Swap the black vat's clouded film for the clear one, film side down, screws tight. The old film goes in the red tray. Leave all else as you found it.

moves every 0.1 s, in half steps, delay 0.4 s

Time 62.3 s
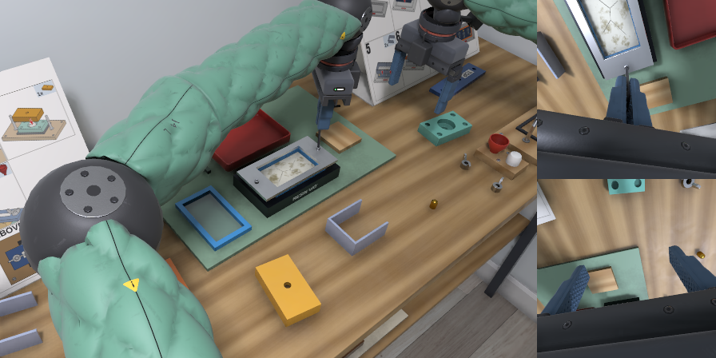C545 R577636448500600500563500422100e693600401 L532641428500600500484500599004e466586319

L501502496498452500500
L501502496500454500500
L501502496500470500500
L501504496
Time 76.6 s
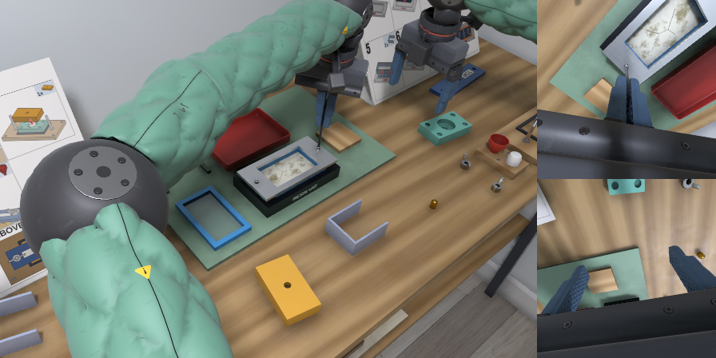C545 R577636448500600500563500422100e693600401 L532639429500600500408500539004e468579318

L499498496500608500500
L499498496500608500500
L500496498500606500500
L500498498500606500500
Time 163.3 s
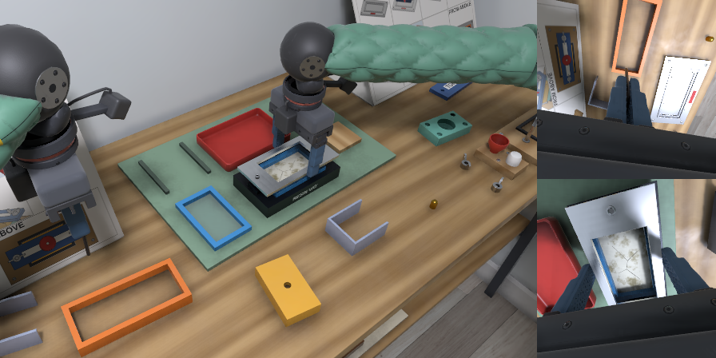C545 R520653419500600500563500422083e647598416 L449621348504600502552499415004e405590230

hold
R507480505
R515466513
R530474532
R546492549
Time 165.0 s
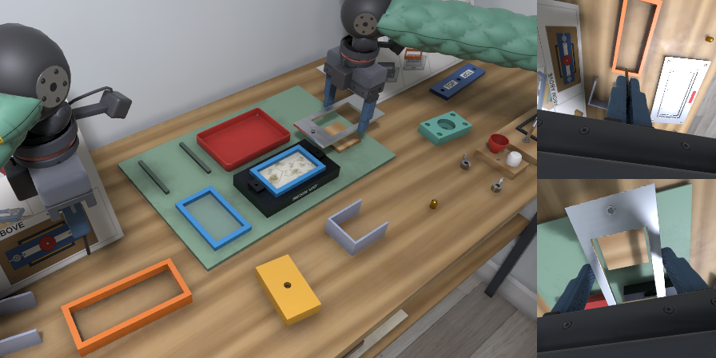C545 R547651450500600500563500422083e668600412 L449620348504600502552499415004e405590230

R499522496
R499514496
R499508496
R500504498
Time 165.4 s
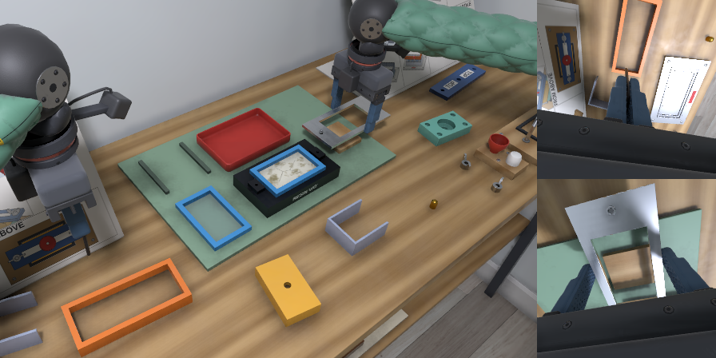C545 R551656454500600500564499423083e670602411 L449621348504600502552499415004e405591230

R500502498
R500502498
hold
hold
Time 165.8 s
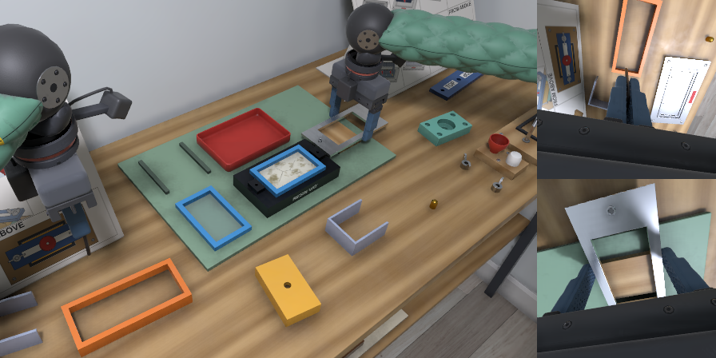C545 R551661454500600500564499423083e670604411 L449621348504600502552499415004e405591230

R501498496500500500515
hold
R500496498
hold
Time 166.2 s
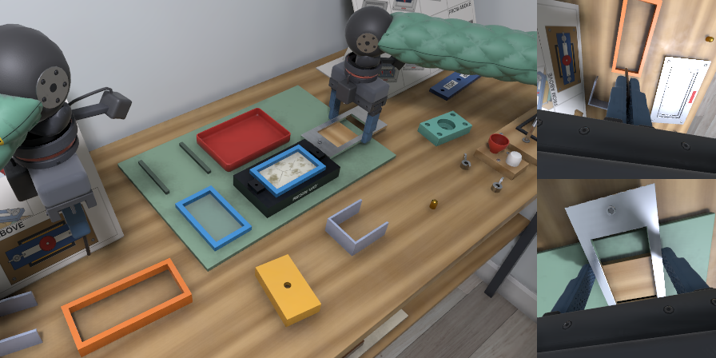C545 R551662454500600500564499423083e670605412 L449621348504600502552499415004e405591230

R500492498
R499478496
R499462494500500500492
R489458480e482486504
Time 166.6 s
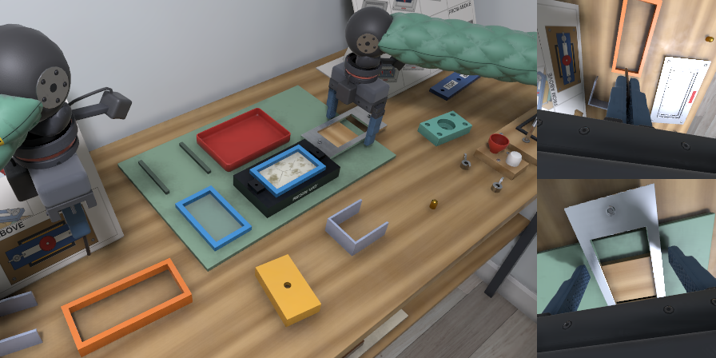C545 R551662454500600499564499423098e670605411 L449621348504600502552499415004e405591230

R477464460500500500478e477484505
R461476439e469486507
R452484425502500500486
R448486415
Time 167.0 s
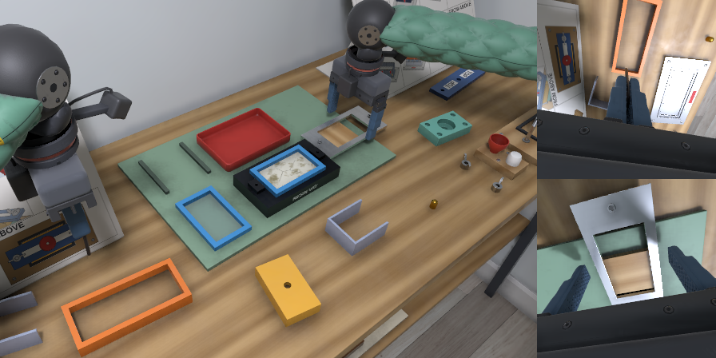C545 R550657453500600499564499423093e670604411 L449621348504600502552499415004e405591230

R447486414500500500485
R445486412e449492512
R445486412498502500486e443488511
R448486417e447490510
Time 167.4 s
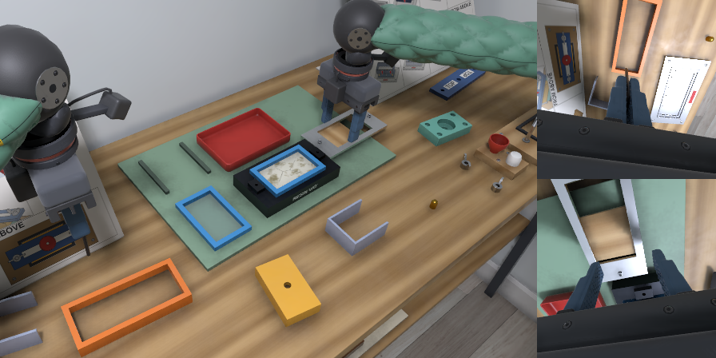C545 R541653440500600500564500423062e666600412 L449621348504600502552499415004e405591230

R457488430500500500497e446494508
R467488444e454496506
R477492460e468498505
R489494478
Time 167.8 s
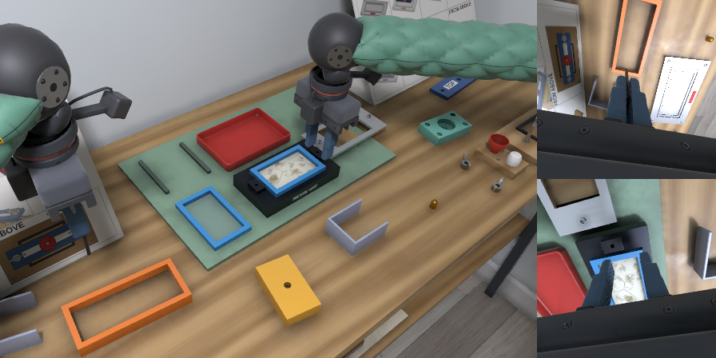C545 R529651421500600500563500422033e657597414 L449621348504600502552499415004e405590230

hold
hold
R500496500
hold
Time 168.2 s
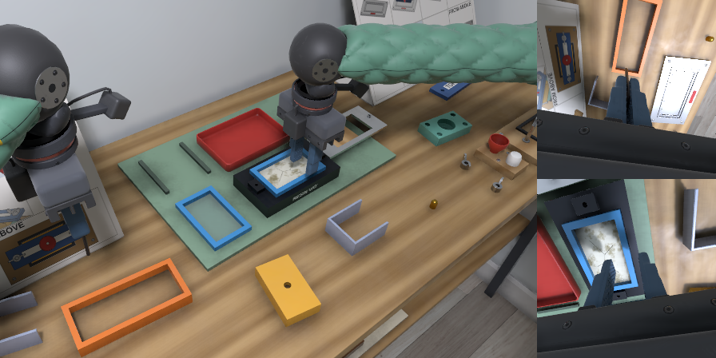C545 R523649410500600500563500422030e650595415 L449621348504600502552499415004e405590230

hold
R502514498500500502497
R502530500500500502496
R500532500
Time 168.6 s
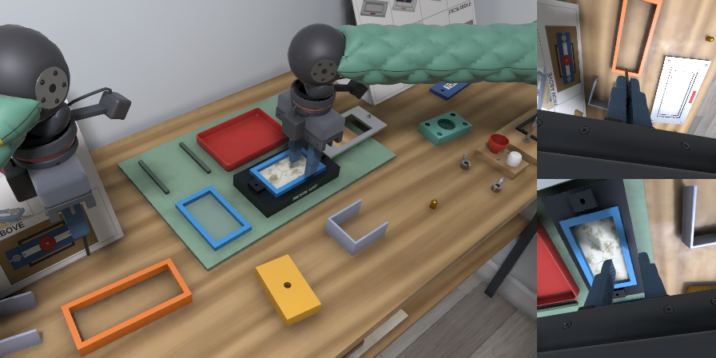C545 R522649410500600500563500423030e649595415 L449621348504600502552499415004e405590230

R500524500
R500518498
R502514498
hold
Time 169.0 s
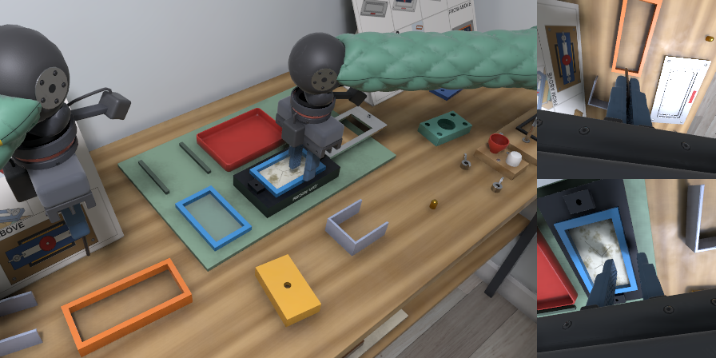C545 R523654410499600500563500422026e649597415 L449621348504600502552499415004e405590230

hold
R500498498500500500474
hold
hold
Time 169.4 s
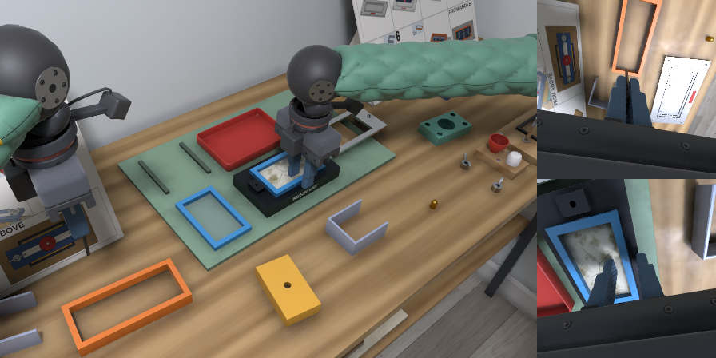C545 R523658410499600500563500423026e649599416 L449621348504600502552499415004e405590230

hold
hold
hold
R502494498
R502490498
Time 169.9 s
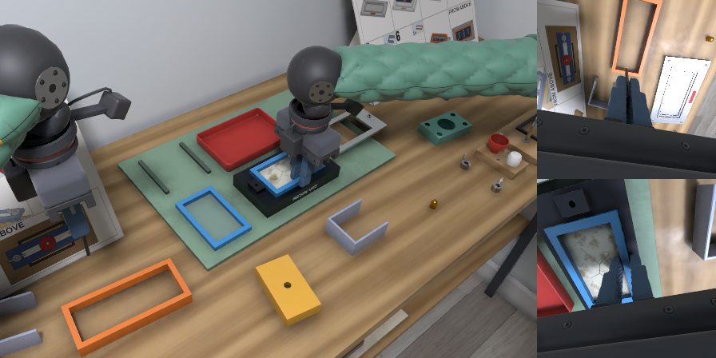C545 R522658410500600500563500423008e649600416 L449621348504600502552499415004e405590230

R500484498
R500480498
R500480498
hold
R502494498
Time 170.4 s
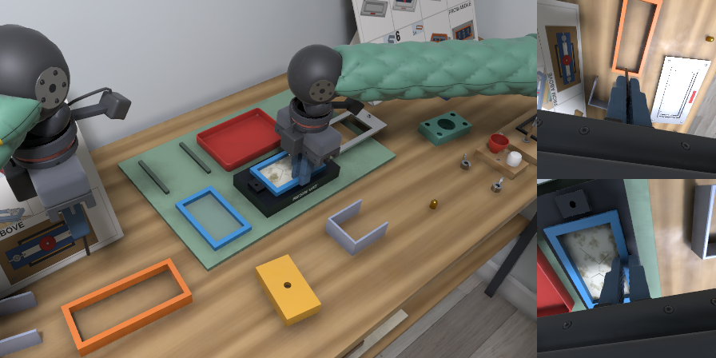C545 R523657410500600500563500422008e649599416 L449621348504600502552499415004e405590230

hold
hold
R492488508e484494502
R482482520
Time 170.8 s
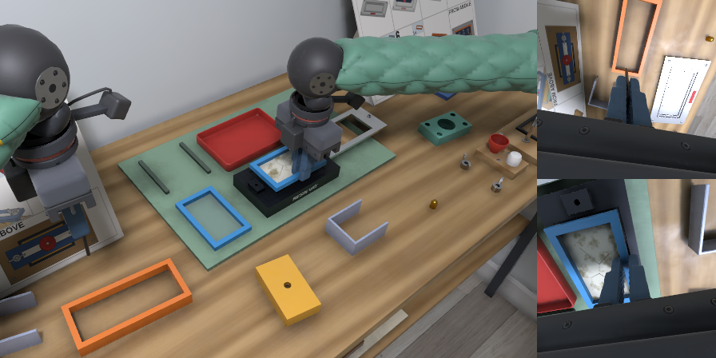C545 R522655410500600500563500423008e649598416 L449621348504600502552499415004e405590230

R468488538
R455498555
R445502566502498500500e430504506
R441502573e427504504
R445498566e431510503
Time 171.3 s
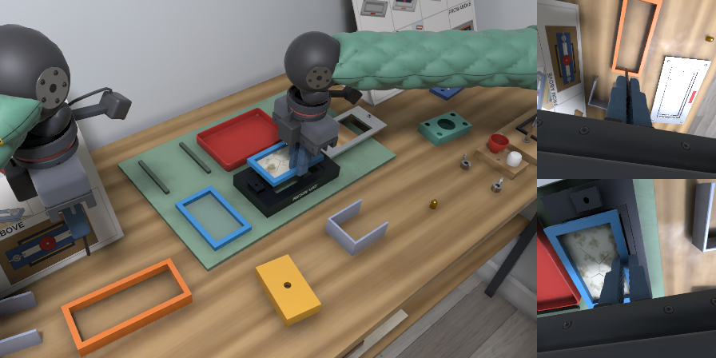C545 R520653413499600500563500423008e647597416 L449621348504600502552499415004e405590230

R455498555e437510502
R465498543e445506500
R476500530
R489498515
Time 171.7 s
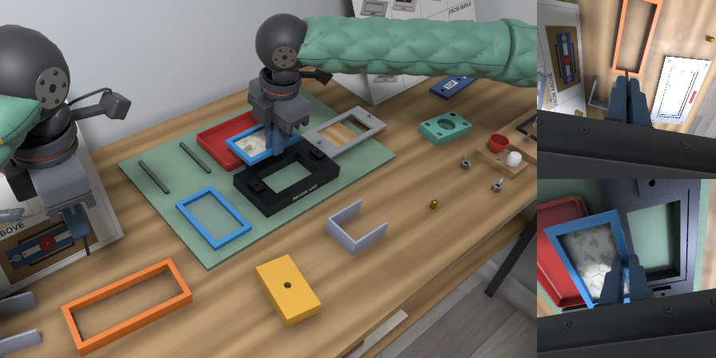C545 R509654427500600500564500423008e635597417 L449621348504600502552499415004e405590230

R497498505
hold
hold
R502512498
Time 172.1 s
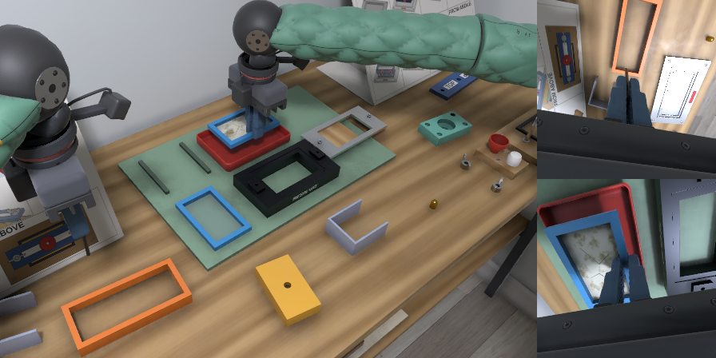C545 R501654437500600500564500423008e627597417 L449621348504600502552499415004e405590230

R503528497
R504530499
R502520500
R502514498
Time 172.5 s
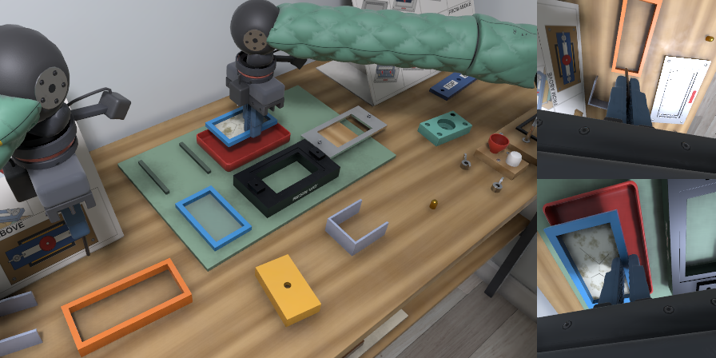C545 R500654438500600501564501423008e626598417 L449621347504600502552499415004e405590230

R502510498500502500500
R502508498
R502508498
hold
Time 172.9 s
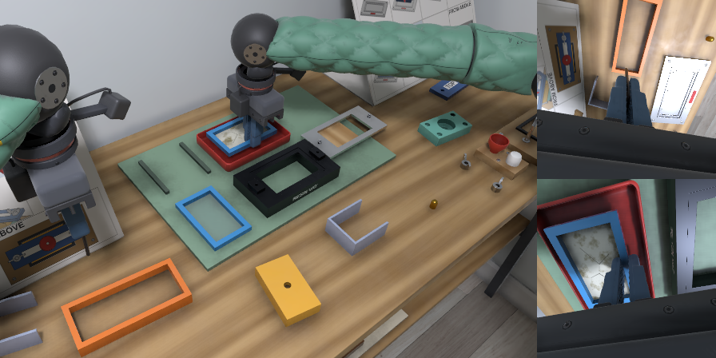C545 R501661438500600500564500423008e626601417 L449621348504600502552499415004e405590230

hold
R502498500500500500511
hold
hold
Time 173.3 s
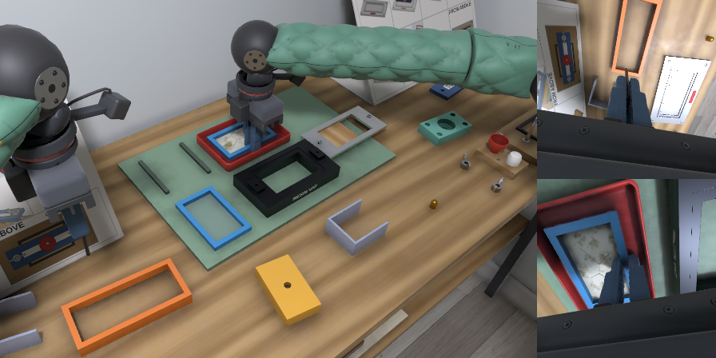C545 R501663438500600500563500422008e626602417 L449621348504600502552499415004e405590230

hold
R500494498
R500476498e487496499
R501460496500498502506e487488499
R497454486500486500500e485486497
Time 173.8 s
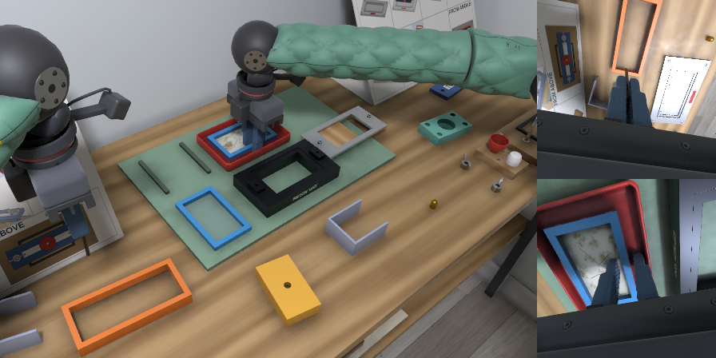C545 R501663438500600500563500422019e626602417 L449621348504600502552499415004e405590230

R491462471500472500514e475490498
R481476451500452500500e471500498
R476490438500436500514e467508499
R471498429500428500500e459508499
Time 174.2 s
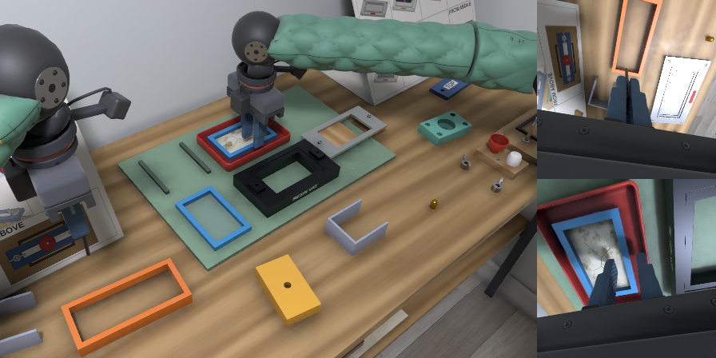C545 R501658437499600500565501424025e627600417 L449621348504600502552499415004e405590230

R471498427500428500514e461510499
R473498428500426500500e461512499
R473500428500426500514e456512498
R473500426500426500500e458512497
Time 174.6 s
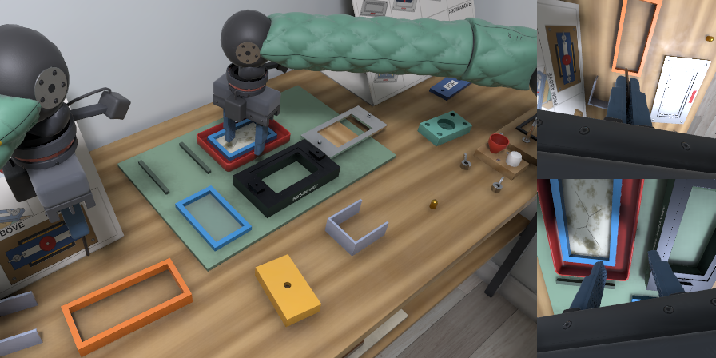C545 R496654426500600500589500455053e624598417 L449621348504600502552499415004e405590230

R474498430498428500515e454512496
R475498434498432500500e456512496
R478498441500440500500e458512495
R485498454500454500500e464512496
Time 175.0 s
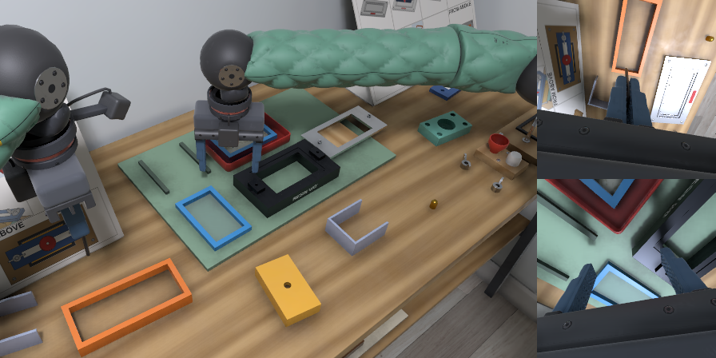C545 R490655411500600500600500509081e617598416 L449621347504600502552499415004e405590230

R489498468500468500500e470510496
R496498484500482500500e481510498
R501496496498494500503e487508499
R502496500
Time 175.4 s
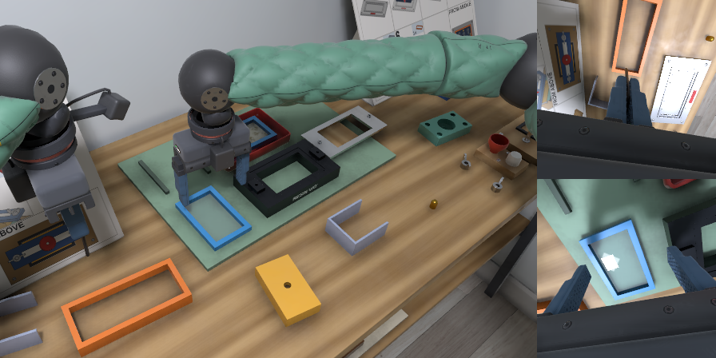C545 R484655397500600500584500555096e610599415 L449621347505600502552499415004e405590230

hold
hold
hold
hold
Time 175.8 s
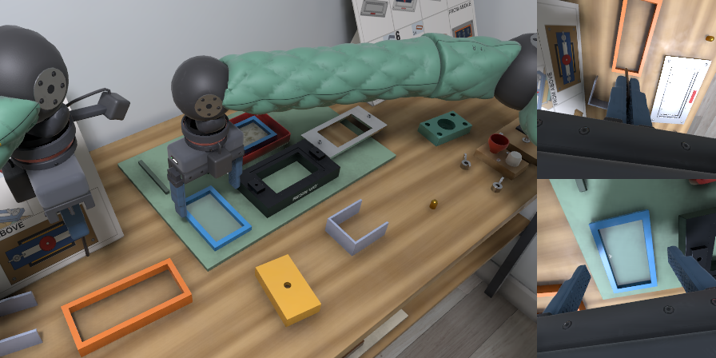C545 R483655394501600499577500564099e608599415 L449621347505600502552499415004e405590230

hold
hold
R504498501
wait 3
R500514498502502502493
R500530498502502502491
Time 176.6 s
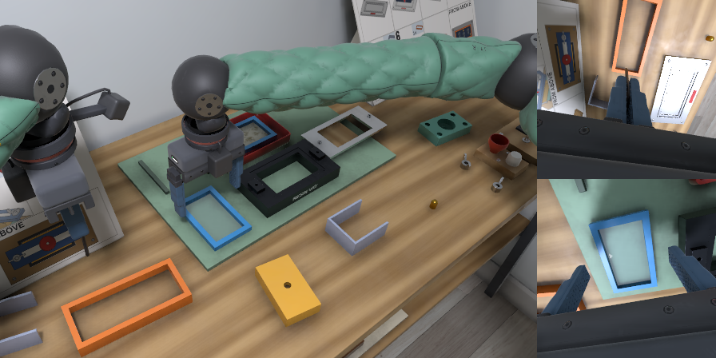C545 R483655395500600499577500564099e608599415 L449621347505600502552499415004e405590230

R500530500
R502522500
R502518500
R502516500
hold
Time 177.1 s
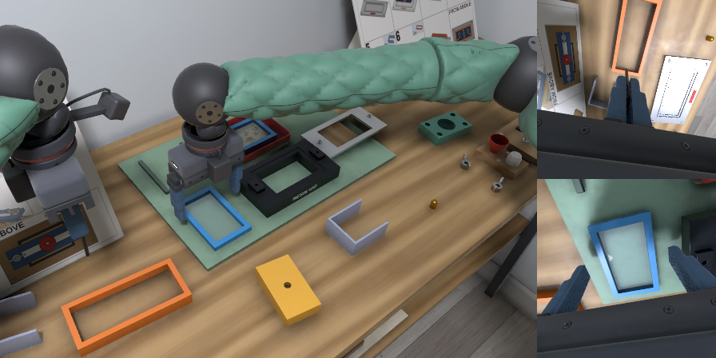C545 R483659394500600500577500563093e608601415 L449621347504600502552499415004e405590230

hold
R502496500502500502472
hold
R504498499500500500500
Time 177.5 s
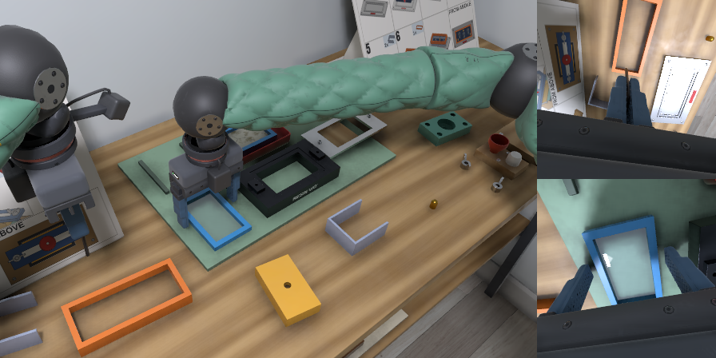C545 R483664395500600500577500563090e607604416 L449621347504600502552499415004e405590230

hold
R502496500
R502490500
R502484500
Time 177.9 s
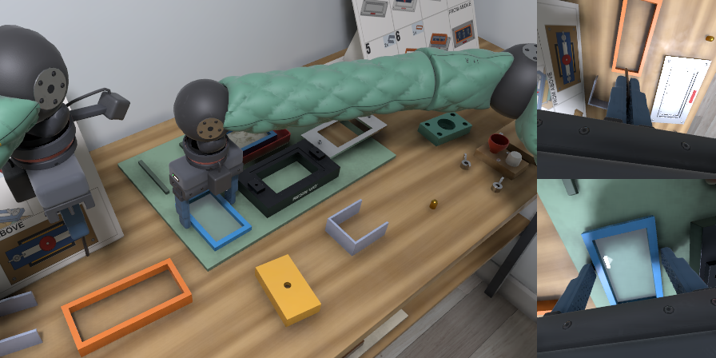C545 R483664395499600501577500563075e608604416 L449621347504600502552499415004e405590230

R502480500
R502482498
R502488498
hold
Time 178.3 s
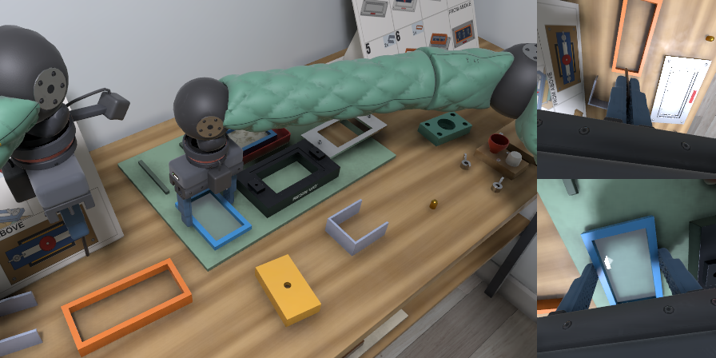C545 R483663395500600501577500563075e608604416 L449621347505600502552499415004e405590230

hold
R502476500e493488497
R504454501500504500500
R516448507500518500500
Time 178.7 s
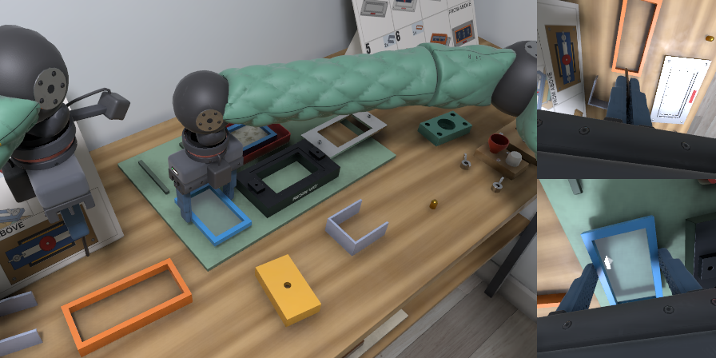C545 R483660395500600501577500563075e608603415 L449621347504600502552499415004e405590230

R531458518500534500500
R548476530500552500500
R560490538500568500500e553500506
R565498543498576500500e557500506
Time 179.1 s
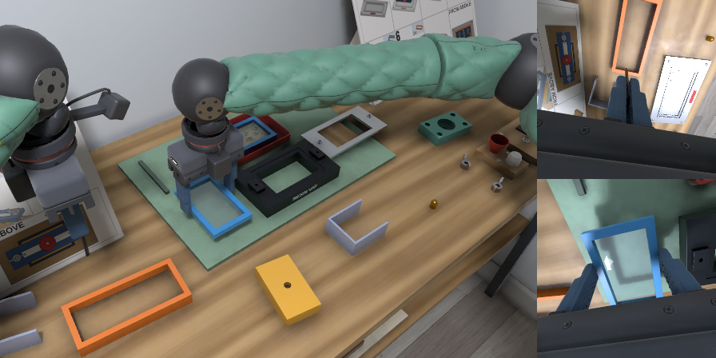C545 R483655395500600501579500561075e608599415 L449621347505600502552499415004e405590230

R565498543498578500500e554502504
R567500540500576500500e556508504
R565498541500576500500e556506502
R565498543500578500500e553504500
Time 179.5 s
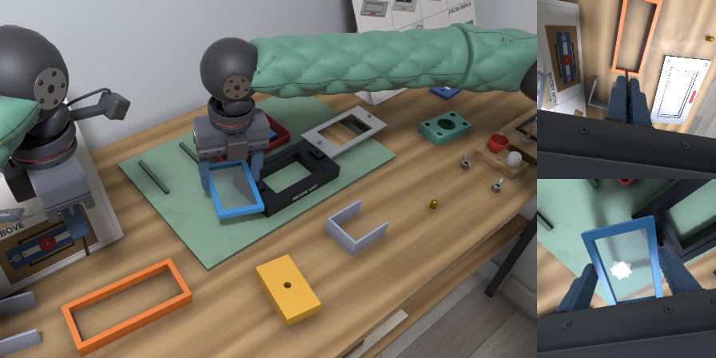C545 R493651402500600501597500522075e618597416 L449621348505600502552499415004e405590230

R562498537500574498500e549506499
R557498534500566498500e543508498
R546498529500554500500e534508498
R529504518500536500500e518508500
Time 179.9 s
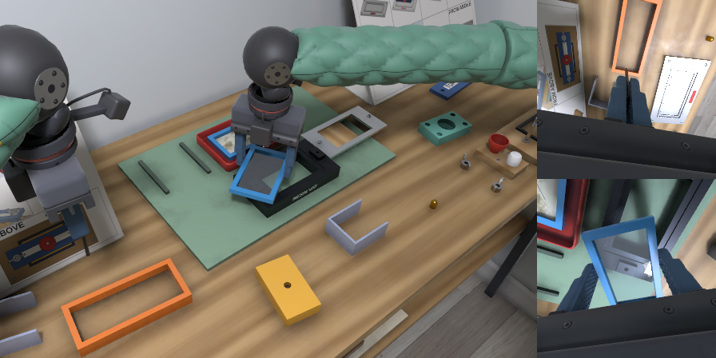C545 R508651411499600500593501464075e633596416 L449621347504600502552499415004e405590230

R516510507500518500500e504510501
R506506501
hold
R500496498500500500500
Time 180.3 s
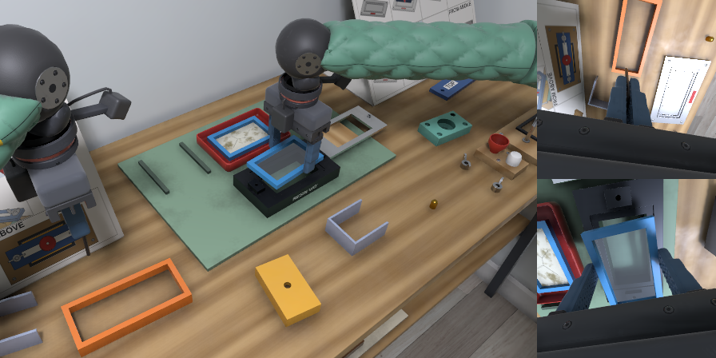C545 R519651419500600500567500426075e645597416 L449621348504600502552499415004e405590230

hold
hold
hold
hold
hold
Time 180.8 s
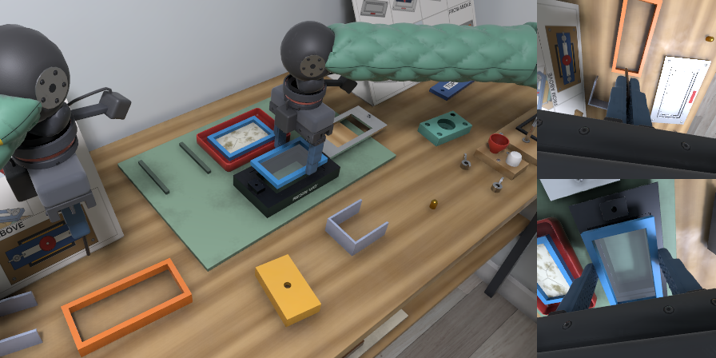C545 R520653419500600500563500422075e647597416 L449621348504600502552499415004e405590230

R499496496
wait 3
R500504500506500499500
R500512502510500500500
R500512500
R502508500
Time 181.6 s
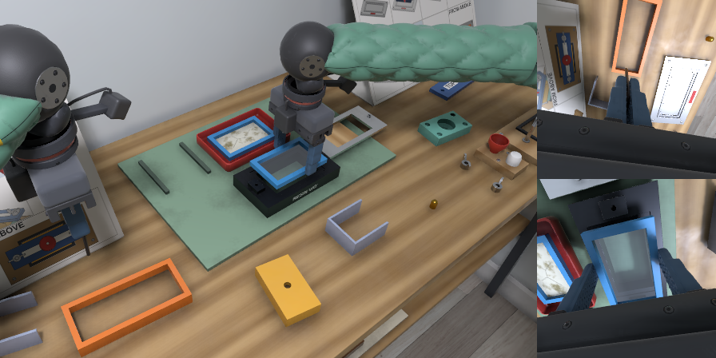C545 R520653419500600500563500423075e647597416 L449621348504600502552499415004e405590230

R502506498
R502506498
R499502496
hold
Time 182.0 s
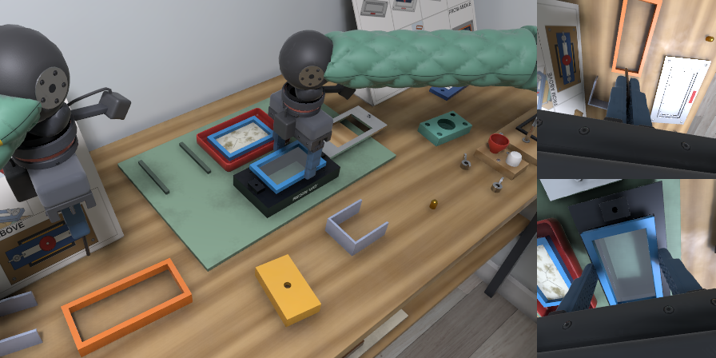C545 R520656419500600504563503423075e646598416 L449621348504600502552499415004e405590230

R499496494
R501496494
R501498496498498500500
R500500498496498499500
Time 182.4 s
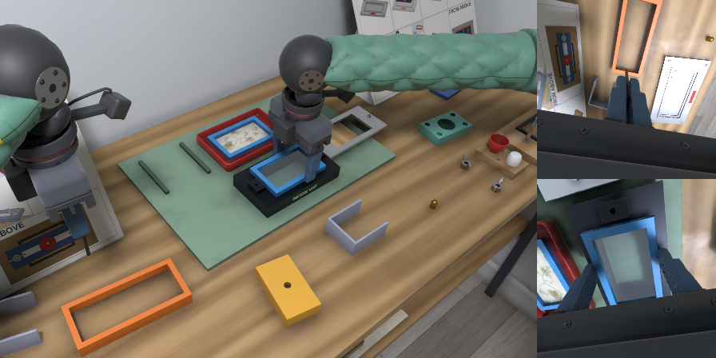C545 R520657419500600504563503423075e647598416 L449621348504600502552499415004e405590230

R500500498494500499500
R500500498494500499500
hold
R502498500
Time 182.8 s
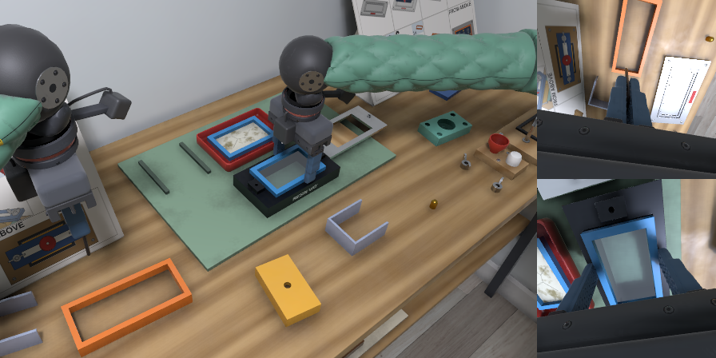C545 R520658419500600503564503423075e647599416 L449621348504600502552499415004e405590230

R502500500
hold
hold
R500500498
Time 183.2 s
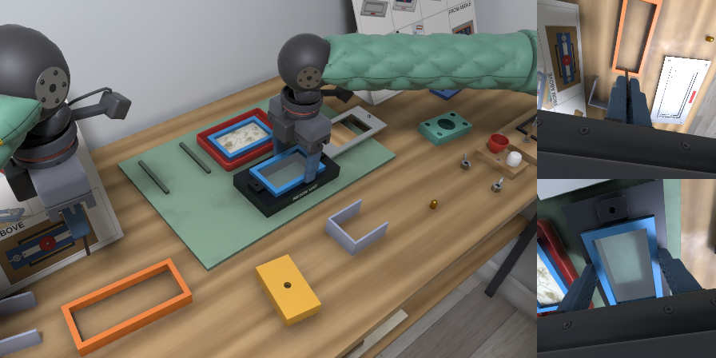C545 R520658419500600500564500423075e646599416 L449621348504600502552499415004e405590230

hold
hold
R502496498500500500500
hold
hold
hold
R500498498500500500517
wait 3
R502490498
